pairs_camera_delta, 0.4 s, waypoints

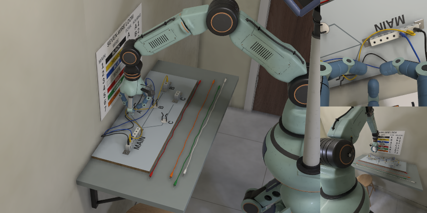R -102 11 1845, -1 80 60, -93 21 -30, 23, tips 0 -20 133, 17 9 132, -17 9 132. Base. Camera 1254, 2 -79 -61

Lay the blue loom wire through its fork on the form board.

position x=+5 y=-33 z=+44 rotation rx=-0.2 ry=+27.9 rz=+21.4 grip=+1 thumb thumb_x=+0 thumb_y=+0 thumb_z=+1 index index_x=+1 index_y=+1 index_z=+0 middle middle_x=+0 middle_y=+1 middle_z=+0 | base forward=+0 left=+0 turn_left=+0.0
